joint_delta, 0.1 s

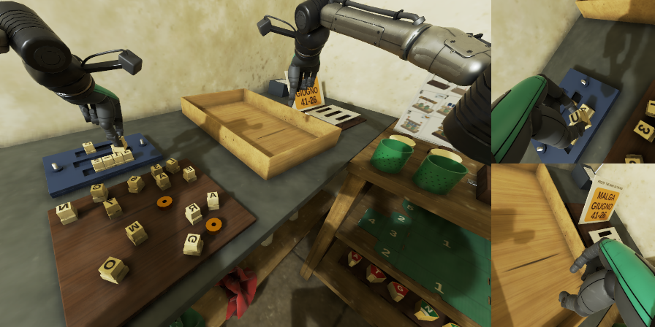R joints 136 21 -110 41 87 -73 43, 792 -257 162, -1 -2 -100, 92 -40 0, 20, tips 16 22 124, 15 71 126, 7 43 74, -10 41 66, -22 39 60. L joints 144 41 -116 89 85 -63 55, 691 193 99, -1 0 -100, -99 -10 1, 6, tips 15 -31 124, 16 -61 125, 6 -45 63, -10 -43 56, -22 -42 51. Torso joints 77. Base. Head -10 14. Camera 261 -17 326, 79 -18 -58, -17 -98 7

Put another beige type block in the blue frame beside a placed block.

R499501499503500501502501t500499500i500500500m500500500r500500500l500500500 L479450479400478455600494t502481493i503518493m500500500r500500500l500500500 T501 B500500500
